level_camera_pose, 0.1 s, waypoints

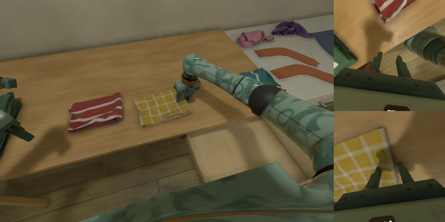R 83 579 465, -10 99 -3, 94 10 32, 48. L -433 402 190, -1 100 0, 86 1 -50, 39. Base. Head -15 56. Camera 1395, 0 83 56, 100 0 0
R521645366490599497594510532048 L392600297499600500586501450039 B500500500 E500500

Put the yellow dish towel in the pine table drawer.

L392601298500600500586500449039 B499499500
